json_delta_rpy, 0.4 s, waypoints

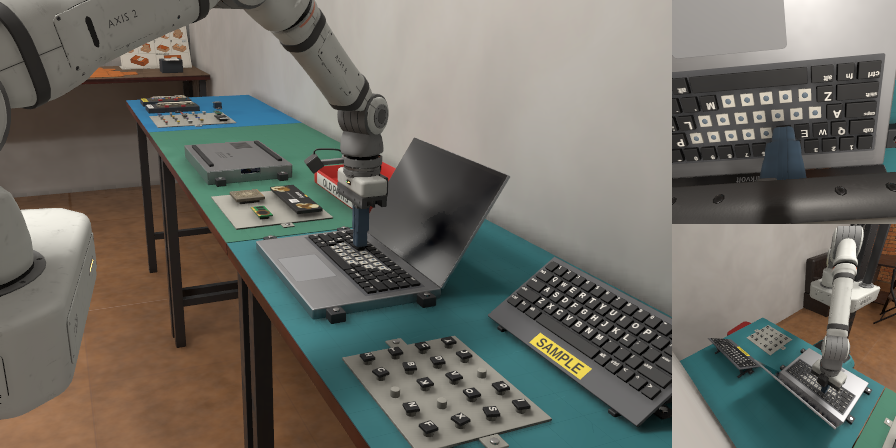R 589 423 839, 0 -1 -100, -14 99 -1, 0. Base. Camera 275 -680 1256, 22 92 -32, 97 -23 1

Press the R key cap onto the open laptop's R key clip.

{"arm": {"position": {"x": -0.4, "y": -0.5, "z": -11.8}, "grip": 0.03}, "base": {"forward": 0.2, "left": 0.0, "turn_left": 0.0}}
